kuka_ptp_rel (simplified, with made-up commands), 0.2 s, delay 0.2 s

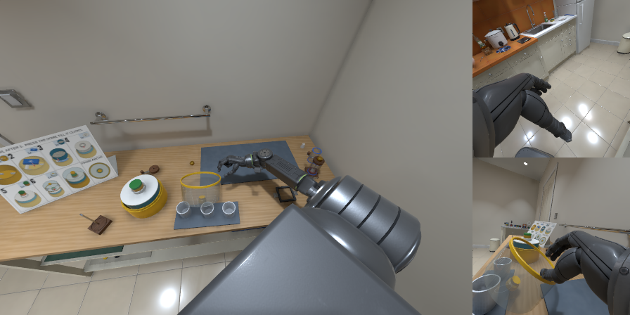R joints 0 40 -5 78 125 -55 -62, 477 -277 165, 15 75 -65, 80 29 52, 24, tips 12 21 104, 20 57 105, 5 57 105, -8 34 55, -18 33 50. L joints -40 142 11 139 -99 76 34, 341 360 312, 36 20 -91, 59 -81 5, 81, tips 13 10 103, 18 -89 104, 3 -90 105, -11 -90 102, -24 -88 86. Torso joints 901. Base. Head -40 49. Camera 113 -51 749, 50 -42 -75, -64 -77 0

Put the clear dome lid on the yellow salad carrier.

R: PTP_REL {A1 0.18, A2 -0.74, A3 -0.28, A4 -0.79, A5 -0.25, A6 -0.30, A7 -0.81}
R: GRIP(24.0)
